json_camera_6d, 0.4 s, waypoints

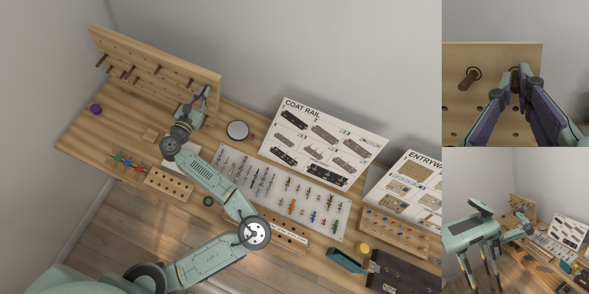R -60 -197 933, 41 -83 38, 91 40 -10, 9. Base. Camera 1100, 7 -40 -92
{"arm": {"position": [-0.060, -0.197, 0.933], "rotation": [0.068, -0.393, -0.917, 0.910, 0.402, -0.105], "gripper": 0.009}, "base": [0.000, 0.000, 0.000]}

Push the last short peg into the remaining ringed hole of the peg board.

{"arm": {"position": [-0.056, -0.205, 0.937], "rotation": [0.068, -0.393, -0.917, 0.910, 0.401, -0.104], "gripper": 0.000}, "base": [0.000, 0.000, 0.000]}
